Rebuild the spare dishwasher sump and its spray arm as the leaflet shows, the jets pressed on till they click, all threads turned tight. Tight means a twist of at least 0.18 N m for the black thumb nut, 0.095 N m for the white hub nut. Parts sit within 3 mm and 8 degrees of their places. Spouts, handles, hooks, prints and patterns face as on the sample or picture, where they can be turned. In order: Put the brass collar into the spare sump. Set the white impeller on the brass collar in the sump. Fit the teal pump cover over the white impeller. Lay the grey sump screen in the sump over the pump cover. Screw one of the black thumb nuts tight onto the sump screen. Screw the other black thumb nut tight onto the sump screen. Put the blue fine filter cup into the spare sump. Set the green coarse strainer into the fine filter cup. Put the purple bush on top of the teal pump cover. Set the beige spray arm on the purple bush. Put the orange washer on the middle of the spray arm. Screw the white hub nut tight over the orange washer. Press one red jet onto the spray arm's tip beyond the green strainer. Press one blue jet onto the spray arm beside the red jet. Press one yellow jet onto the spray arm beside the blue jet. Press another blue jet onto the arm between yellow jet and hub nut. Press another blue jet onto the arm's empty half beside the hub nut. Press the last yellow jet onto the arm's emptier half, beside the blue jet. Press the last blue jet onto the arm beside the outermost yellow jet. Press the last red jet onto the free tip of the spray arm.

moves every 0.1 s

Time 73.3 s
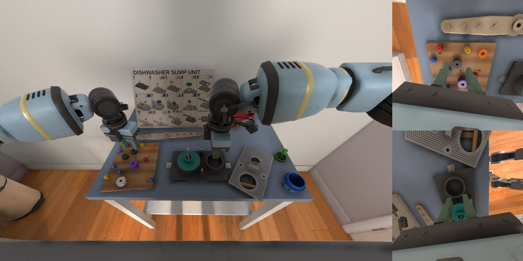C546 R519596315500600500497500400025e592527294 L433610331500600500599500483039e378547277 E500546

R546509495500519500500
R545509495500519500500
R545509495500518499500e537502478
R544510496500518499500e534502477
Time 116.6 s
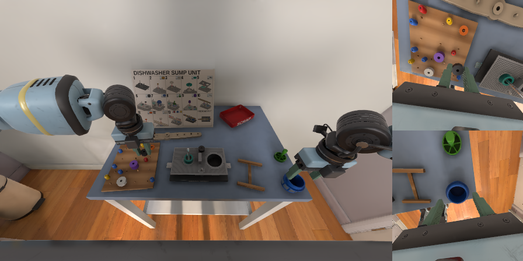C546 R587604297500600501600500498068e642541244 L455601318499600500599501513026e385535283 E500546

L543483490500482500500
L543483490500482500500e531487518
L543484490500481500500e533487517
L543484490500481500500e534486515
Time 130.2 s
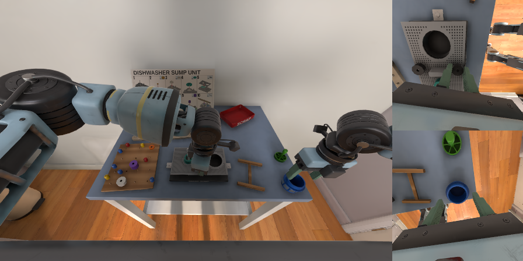C546 R587604297500600501600500498068e643541244 L505609306499600501467501406026e431536301 E500546

L501499498499555501500
L501499498499554501500
L501499498499554500500e499501500
L501499497499555500500
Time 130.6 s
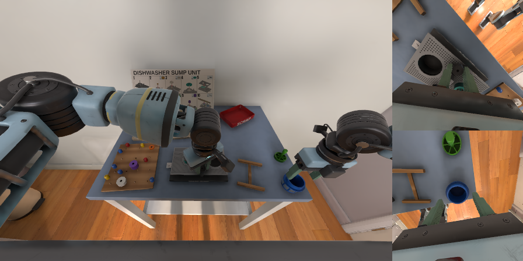C546 R587604297500600501600500498068e642541244 L506610306500600502409500459026e431537301 E500546

L501499497499554500500
L501499497499554500500e499501500
L500499497499554501500
L500499497499551501500
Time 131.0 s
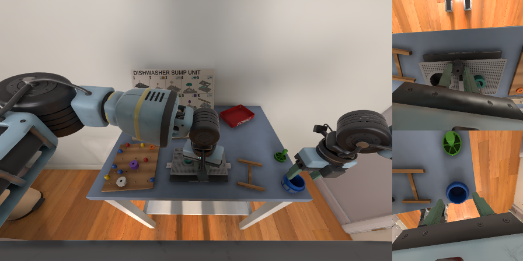C546 R587604297500600501600500498068e642541244 L506610306501600502404500529026e430538301 E500546

L500499497499532501500
L500499497500512500500
hold
hold
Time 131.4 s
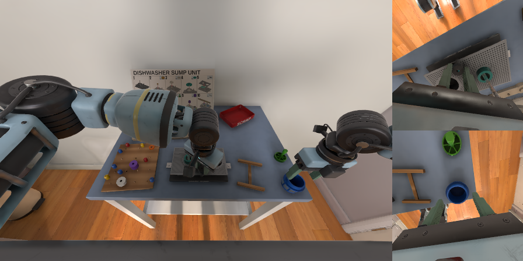C546 R587604297500600501600500498068e642541244 L506610306502600502422500563026e429539301 E500546

L500499498499499501510
L500499498499499501505
hold
hold
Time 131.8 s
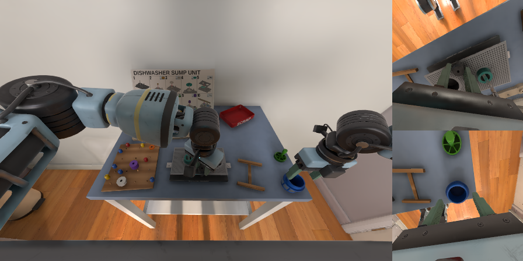C546 R587604297500600501600500498068e642541244 L506610306501600501422500563031e430539301 E500546

L500499500
L500492500
L500486500500496500500e499489499
L499489500501478500500e500489499
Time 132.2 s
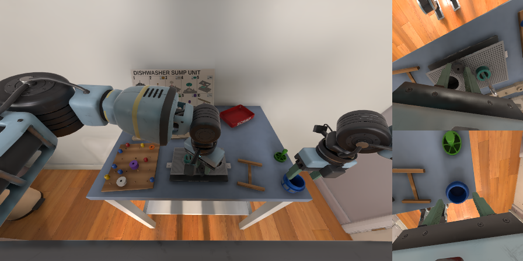C546 R587604297500600501600500498068e642541244 L506606306501600501421500561031e430536301 E500546

L499496500501458500500e501493499
L500500500500448500500e502497500
L501500500500446500500
L500501500500446500500e502497500
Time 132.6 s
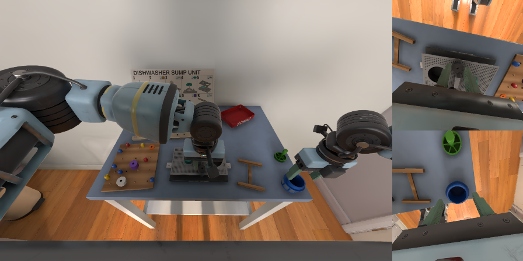C546 R587604297500600501600500498068e642541244 L506605306500600501400500495031e430534301 E500546

L500499501501446500500
L500500500500446500500
L500501499500446500500e502497500
L500500500500446500500
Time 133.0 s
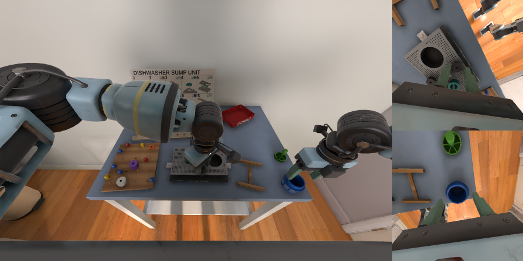C546 R587604297500600501600500498068e642541244 L506605306499600501427500431031e431533301 E500546

L500500500500446500500e502494499
L500499500501446500500
L500500500501446500500
L500501500500446500500e501497500
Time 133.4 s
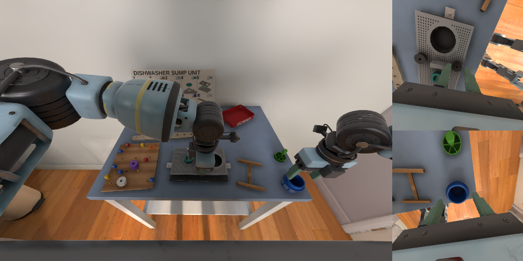C546 R587604297500600501600500498068e642541244 L506605306498600500509501400031e432531301 E500546

L500500500500446500500
L500500500500446500500e501494499
L500499500500446499500
L499500500500446500500e499492498
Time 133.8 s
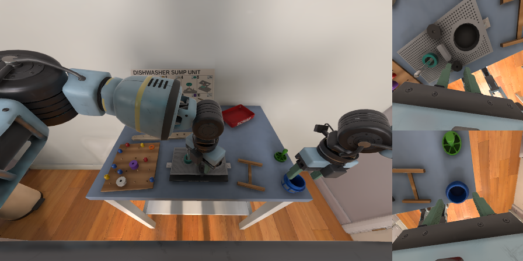C546 R587604297500600501600500498068e642541244 L506605306499600499578500438031e432529300 E500546

L499501500500446500500
L501500500501446500500
L500501499500446500500e502494499
L500499500500446500500
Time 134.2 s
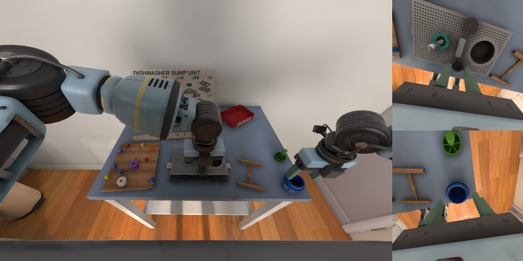C546 R587605297500600501600500498068e642541244 L506606306500600498600500504031e433526300 E500546

L500499500500446500500e501491498
L500500500500446500500
L499502500500450500500
L500508500501469500500
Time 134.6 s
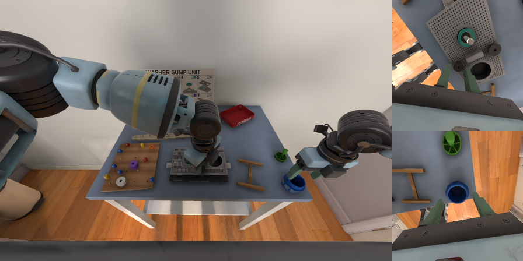C546 R587604297500600501600500498068e642541244 L506605306501600498560500580031e433523299 E500546

L500514500500489500500e504503501
L500512500
L500504500500500500500
L500500500
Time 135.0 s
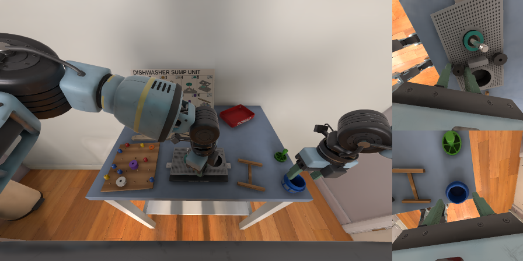C546 R587604297500600501600500498068e642541244 L506609306501600499552501585031e434524299 E500546

L500500500500500500491
hold
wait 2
L499500498500500500495
hold
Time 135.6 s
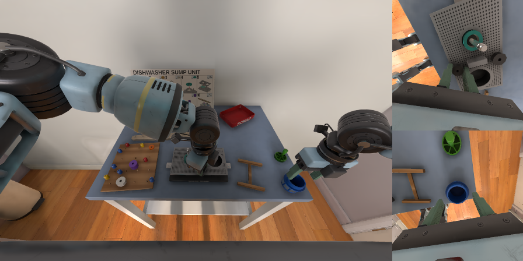C546 R587604297500600501600500498068e642541243 L506609306502600499552500586025e434524299 E500546

hold
L499500499500523501500
L499500499500545500500e499508502
L499500499499554500500
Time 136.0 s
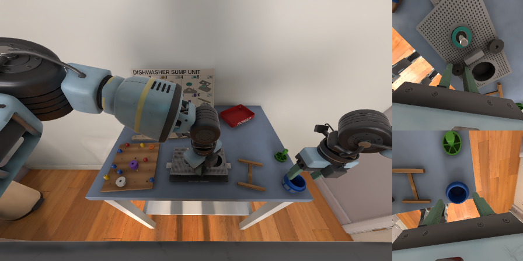C546 R587603297500600501600500498068e642540243 L506609306501600499582500557025e434525299 E500546

L499500499499555500500e499506501
L499500499500555500500
L500500499500554500500
L500500499499554501500
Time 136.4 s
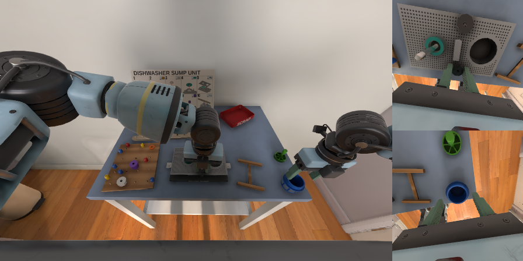C546 R587605297500600501600500498068e642541244 L506610306500600499599500490025e433529300 E500546

L500500499500555501500e501505501
L500500499500555500500
L500500499500554500500e500504501
L500500499500554500500
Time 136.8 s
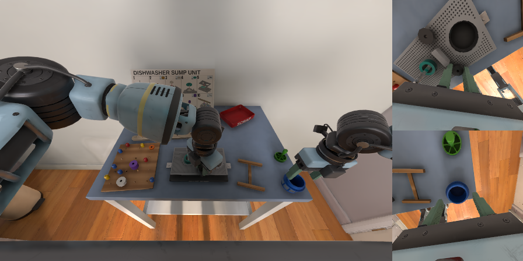C546 R587604297500600501600500498068e642540244 L506609306499600499553500415025e433531300 E500546

L500499499500554501500e501502500
L501499498500554501500
L501499498500554500500
L501499498499554500500e498504501
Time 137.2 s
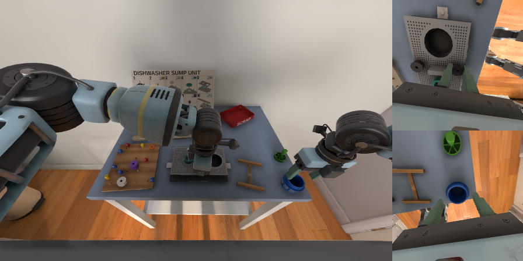C546 R587605297500600501600500498068e642541244 L506610306498600501476501403025e433533301 E500546

L501499498499554500500
L501499498499554500500e498501500
L501499498499554500500
L500499498499555500500
